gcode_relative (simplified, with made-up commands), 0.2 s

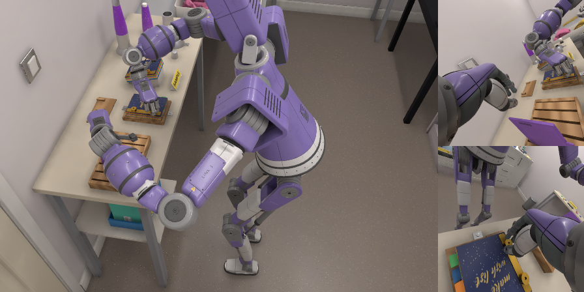R 439 -122 911, 0 0 -100, -62 79 0, 15, tips 15 30 125, 24 59 126, 6 60 126, -10 40 66. L 518 128 1056, 24 -39 -89, -47 75 -46, 13, tips 15 -33 124, 24 -61 125, 7 -61 125, -10 -40 66. Base. Camera 28 939 2012, 8 -64 -77, -99 -15 2

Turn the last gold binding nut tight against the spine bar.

T1 G91 G1 X-0.4 Y0.4 Z-0.4 A-0.1 B0.0 C-19.0 S0.2
T1 M100 (thumb) 0.5 8.7 -2.8
T1 M100 (index) -1.2 -3.9 -1.4
T1 M100 (middle) 0.0 -2.8 -2.4
T1 M100 (ring) 0.0 -0.4 -2.3
